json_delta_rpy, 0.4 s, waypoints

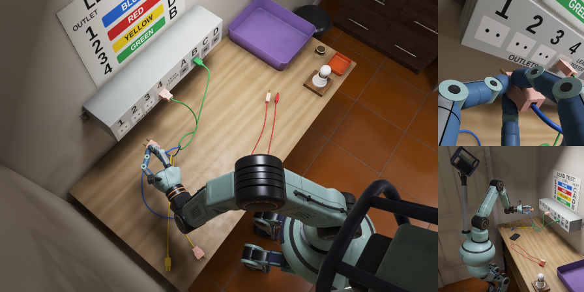R 557 -23 1033, 78 -63 -3, -63 -78 0, 8, tips 0 -8 144, 13 2 145, -13 7 147. Base. Camera 267 280 1978, 9 -38 -92, -94 -33 4

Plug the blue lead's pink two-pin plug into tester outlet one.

{"arm": {"position": {"x": 44.6, "y": -8.3, "z": 4.9}, "rotation": {"roll": -3.4, "pitch": -15.5, "yaw": -7.4}, "grip": 0.13, "thumb": {"thumb_x": 0.0, "thumb_y": 18.4, "thumb_z": -11.7}, "index": {"index_x": -30.9, "index_y": -10.2, "index_z": -22.0}, "middle": {"middle_x": 32.1, "middle_y": -18.8, "middle_z": -26.0}}, "base": {"forward": 0.1, "left": 0.0, "turn_left": 0.0}}
